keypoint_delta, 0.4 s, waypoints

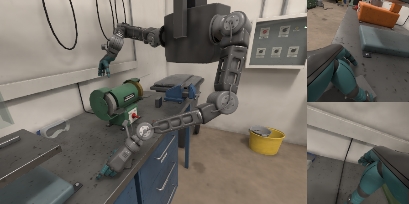R -331 151 956, -15 98 -15, -72 -1 69, 96, tips 15 -12 123, 21 106 124, 4 106 125, -13 107 122. L -223 450 460, -68 70 21, 26 -4 96, 56, tips 21 3 124, 15 -92 125, 6 -44 74, -10 -40 66. Base. Camera 1364, -2 35 94, 100 6 0

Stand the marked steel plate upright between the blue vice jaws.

R500500500 L512490509492503474506499509t487492500i500500500m500500500r500500500 B500500500
